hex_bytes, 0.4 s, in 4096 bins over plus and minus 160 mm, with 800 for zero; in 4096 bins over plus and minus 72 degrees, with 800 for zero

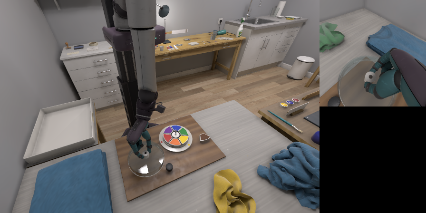R -75 509 318, 28 91 -31, -74 0 -67, 9, tips 16 29 124, 16 63 125, 7 44 66, -9 40 59, -21 40 53. Base. Camera 638, -2 64 77, 100 3 0

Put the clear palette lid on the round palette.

7A931A7C08727FC701FFF80C8427E78067C67F080180E7DF7F480B7EC7F78177E5800800800
